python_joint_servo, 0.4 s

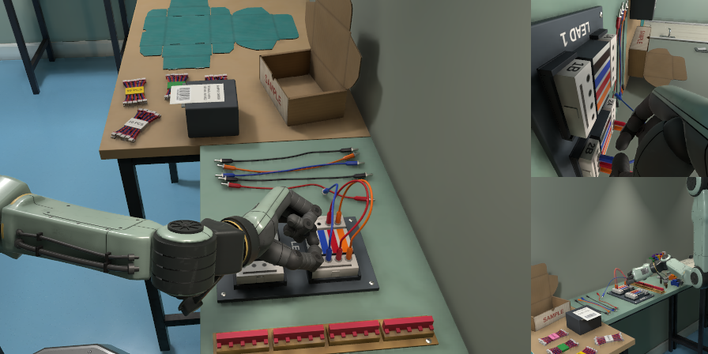R joints 25 -10 105 63 -69 -141, 552 -8 63, 85 0 -53, 4 100 6, 0, tips 20 43 129, 24 68 132, 8 54 76, -13 52 67. Torso joints 676. Base. Camera 416 -525 633, 8 77 -64, 100 -9 1
arm.servo_j([0.433, -0.168, 1.825, 1.104, -1.213, -2.468])
arm.gripper.move(0.000)
arm.move_thumb(0.020, 0.043, 0.129)
arm.move_index(0.024, 0.068, 0.132)
arm.move_middle(0.008, 0.054, 0.076)
arm.move_ring(-0.013, 0.052, 0.067)
torso.move(0.676)
base.move(0.000, 0.000, 0.000)

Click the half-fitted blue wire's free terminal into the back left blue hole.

arm.servo_j([0.235, -0.207, 2.014, 0.863, -1.072, -1.896])
arm.gripper.move(0.007)
arm.move_thumb(0.021, 0.038, 0.129)
arm.move_index(0.023, 0.075, 0.131)
arm.move_middle(0.008, 0.052, 0.087)
arm.move_ring(-0.013, 0.048, 0.078)
